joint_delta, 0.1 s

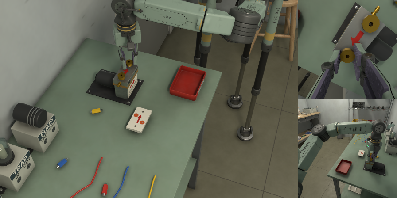R joints 15 114 84 86 66 97 -115, 477 -471 119, 0 0 -100, 19 -98 0, 24. Torso joints 588. Base. Camera 1483 -397 1057, -66 -1 -75, 1 100 -2

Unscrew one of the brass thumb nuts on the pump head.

R498516516501484486196497 B500500500
